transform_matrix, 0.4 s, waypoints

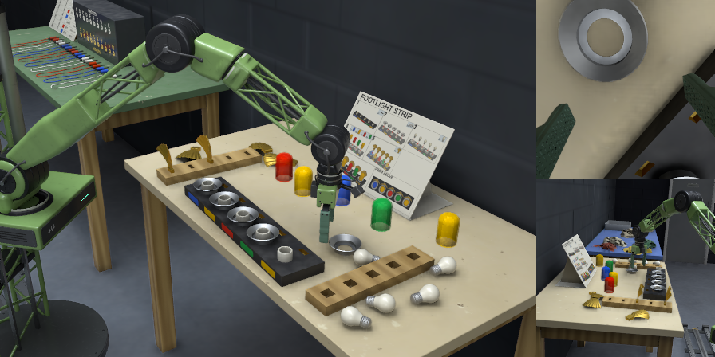R 1002 -42 70, 0 0 -100, 3 -100 0, 104. Base. Camera 1202 -1546 959, -21 87 -44, 97 23 0
matrix: 0.999 0.032 -0.004 1.002 0.032 -0.999 0.004 -0.042 -0.003 -0.004 -1.000 0.070; gripper: 0.104
base: 0.000 0.000 0.000

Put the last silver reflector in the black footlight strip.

matrix: 0.999 0.041 0.007 1.052 0.041 -0.999 -0.003 -0.031 0.007 0.003 -1.000 0.053
